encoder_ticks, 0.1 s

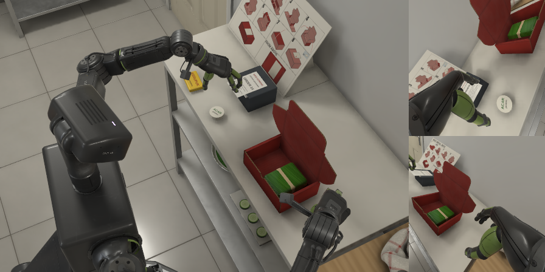R joints 85 52 -73 96 91 -55 16, 554 -156 1043, 0 30 -95, 85 50 16, 70, tips 15 5 124, 24 89 126, 6 89 125, -10 41 66, -21 39 60. L joints 27 69 -12 105 75 -68 -7, 490 396 969, 11 5 -99, -91 41 -8, 89, tips 14 6 124, 23 -96 127, 7 -100 125, -10 -40 66, -21 -39 59. Torso joints 396. Base. Camera 89 -696 2244, 18 58 -80, 95 -32 -2
3016,2644,1219,3142,3084,1418,2234,70,15,5,124,24,89,126,6,89,125,-10,41,66,-21,39,60,2355,2838,1914,3238,2902,1271,1969,89,14,6,124,23,-96,127,7,-100,125,-10,-40,66,-21,-39,59,396,0,0,2048

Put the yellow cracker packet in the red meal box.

3016,2643,1219,3141,3084,1417,2234,69,15,5,124,24,90,126,6,90,125,-10,41,67,-21,39,60,2244,2909,1983,3208,2933,1324,2004,89,15,6,124,23,-100,125,7,-100,125,-10,-40,66,-21,-39,59,396,0,0,2048
